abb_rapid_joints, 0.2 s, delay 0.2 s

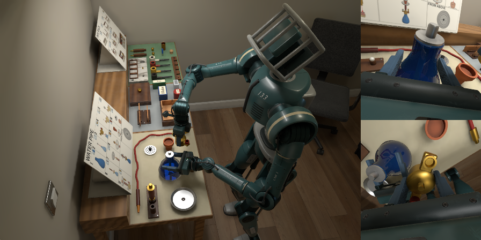R joints 67 21 -77 97 69 -96 -84, 436 -43 168, 1 1 -100, -40 -91 -1, 54. L joints 11 20 -49 96 -48 -26 -108, 511 25 96, 90 -39 -19, -40 -92 0, 73. Torso joints 482. Base. Camera 563 926 1291, -9 -70 -71, -99 13 0
T_ROB_R: MoveAbsJ [67.4,21.3,-77.0,97.2,69.1,-95.9,-83.9], vmax, fine, tool0;
T_ROB_R: g_MoveTo 53.6;
T_ROB_L: MoveAbsJ [10.8,20.3,-49.2,95.5,-47.8,-25.6,-107.6], vmax, fine, tool0;
T_ROB_L: g_MoveTo 72.5;
Set_torso [482.0];
Set_base [0.0,0.0,0.0];

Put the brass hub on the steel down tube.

T_ROB_R: MoveAbsJ [74.0,16.1,-79.0,91.1,74.3,-95.8,-127.2], vmax, fine, tool0;
T_ROB_R: g_MoveTo 43.9;
T_ROB_L: MoveAbsJ [10.8,20.1,-49.4,94.6,-47.7,-25.3,-107.4], vmax, fine, tool0;
T_ROB_L: g_MoveTo 63.2;
